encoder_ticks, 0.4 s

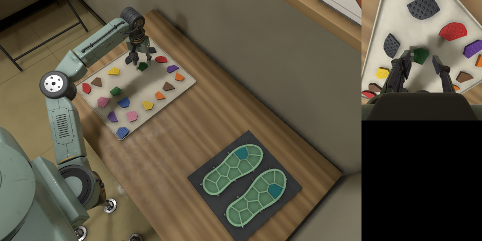R joints -72 104 90 69 -104 -95 -32, 723 370 47, 0 0 -100, 56 -83 0, 52. Torso joints 568. Base. Camera 393 -278 962, 27 30 -91, 75 -66 0
1227,3234,3075,2837,870,971,1684,52,568,0,0,2048

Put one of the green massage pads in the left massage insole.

1226,3226,3077,2843,876,977,1681,52,568,0,0,2048
